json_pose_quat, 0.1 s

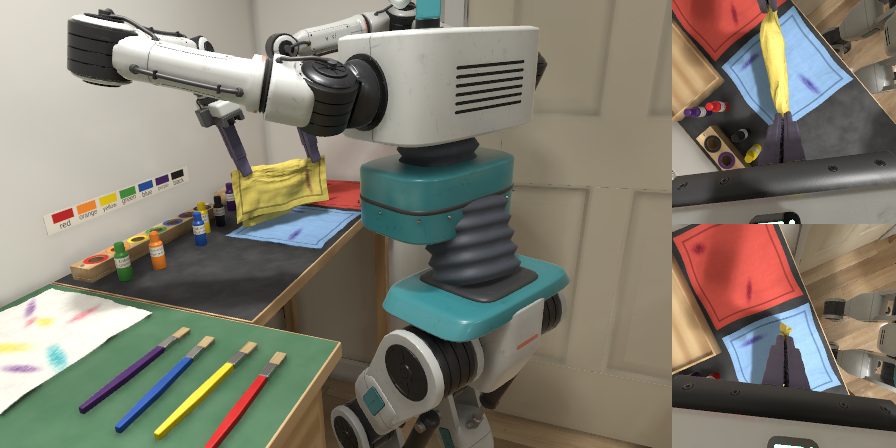R 416 27 159, -1 -24 -97, -100 3 0, 3. L 422 210 158, -1 -29 -96, -100 3 0, 2. Base. Camera -541 647 397, 77 -54 -34, -59 -80 -5
{"right": {"position": [0.416, 0.027, 0.159], "rotation": [0.088, 0.693, -0.711, 0.084], "gripper": 0.003}, "left": {"position": [0.422, 0.210, 0.158], "rotation": [0.105, 0.690, -0.709, 0.102], "gripper": 0.002}, "base": [0.000, 0.000, 0.000]}

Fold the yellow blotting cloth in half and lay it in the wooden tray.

{"right": {"position": [0.441, 0.010, 0.168], "rotation": [0.083, 0.708, -0.696, 0.088], "gripper": 0.000}, "left": {"position": [0.438, 0.194, 0.167], "rotation": [0.102, 0.705, -0.694, 0.110], "gripper": 0.000}}
